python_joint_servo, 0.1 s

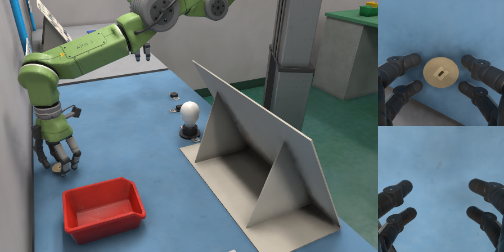R joints -28 -9 44 80 115 153 34, 427 -10 167, 0 0 -100, -34 94 0, 64, tips 19 -40 147, 18 40 147, -18 40 146, -18 -39 146. L joints 34 35 16 24 25 -86 -34, 533 499 20, 3 1 -100, -91 42 -2, 45, tips 18 30 147, 18 -30 147, -18 -30 147, -18 30 147. Torso joints 840. Base. Camera 121 1111 515, 10 -86 -50, -99 -11 0
right.servo_j([-0.497, -0.162, 0.770, 1.401, 2.016, 2.672, 0.598])
right.gripper.move(0.064)
right.move_thumb(0.019, -0.040, 0.147)
right.move_index(0.018, 0.040, 0.147)
right.move_middle(-0.018, 0.040, 0.146)
right.move_ring(-0.018, -0.039, 0.146)
left.servo_j([0.588, 0.611, 0.273, 0.413, 0.440, -1.504, -0.588])
left.gripper.move(0.045)
left.move_thumb(0.018, 0.030, 0.147)
left.move_index(0.018, -0.030, 0.147)
left.move_middle(-0.018, -0.030, 0.147)
left.move_ring(-0.018, 0.030, 0.147)
torso.move(0.840)
base.move(0.000, 0.000, 0.000)

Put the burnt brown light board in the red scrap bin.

right.servo_j([-0.497, -0.163, 0.771, 1.401, 2.015, 2.673, 0.598])
right.move_middle(-0.018, 0.041, 0.146)
right.move_ring(-0.018, -0.040, 0.146)
left.servo_j([0.589, 0.625, 0.251, 0.407, 0.432, -1.481, -0.597])
left.gripper.move(0.036)
left.move_thumb(0.018, 0.024, 0.147)
left.move_index(0.018, -0.025, 0.147)
left.move_middle(-0.018, -0.025, 0.147)
left.move_ring(-0.018, 0.025, 0.147)
